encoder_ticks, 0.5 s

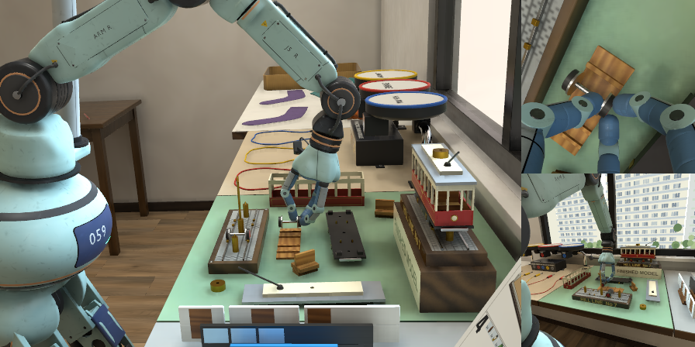R joints -8 47 83 -1 61 2, 480 76 45, -32 -4 -95, 94 12 -32, 10, tips 0 -13 147, 10 7 146, -11 7 146. Torso joints 282. Base. Camera 654 -997 478, -22 93 -30, 98 21 -6
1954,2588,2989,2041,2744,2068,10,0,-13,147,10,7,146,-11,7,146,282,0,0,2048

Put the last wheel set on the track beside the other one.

1947,2498,3079,2043,2744,2074,0,0,-4,142,3,-1,141,-4,0,141,282,0,0,2048
